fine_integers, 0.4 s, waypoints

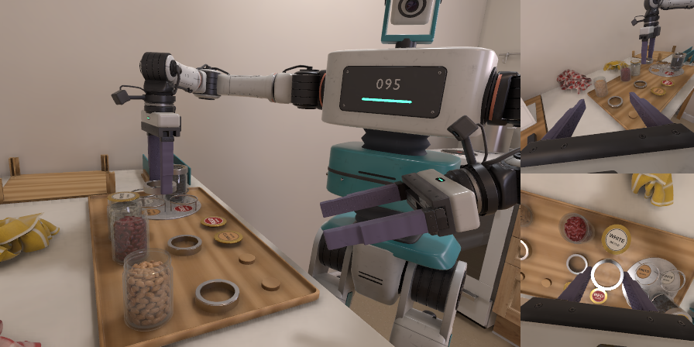R 406 -403 127, 0 1 -100, -30 -95 -1, 72. L 436 41 175, 48 -81 -34, -86 -51 0, 104. Base. Camera 854 227 348, -77 -59 -24, -62 79 6
40570,-40302,12730,-30989,4820,-15,7201,43601,4116,17453,18998,-10921,13343,10423,0,0,0

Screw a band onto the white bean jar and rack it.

46558,-42932,14236,-31254,3340,39,5527,43607,4111,17454,18998,-10923,13340,10423,-9,9,2
